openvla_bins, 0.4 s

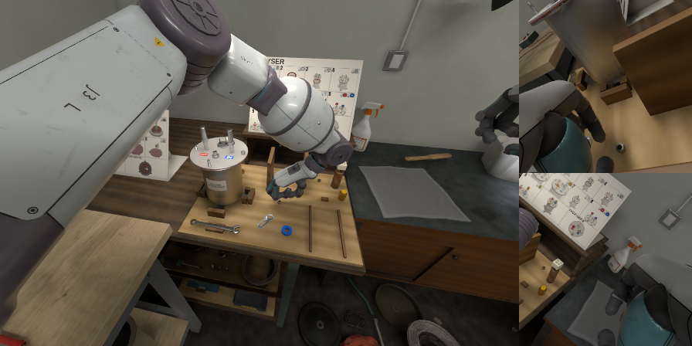R 472 -49 387, -1 77 64, -1 -64 77, 11, tips 24 36 133, 26 80 136, 9 54 93. L 91 91 707, -1 77 64, 99 -8 11, 11, tips 24 -36 133, 26 -80 136, 8 -54 93. Base. Head 11 40. Camera 580, 0 -77 -64

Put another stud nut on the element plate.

128 128 128 128 128 128 24 128 128 128 128 128 128 128 128 128 118 136 143 128 105 109 24 128 128 128 128 128 128 128 128 128 128 128 128 128 128
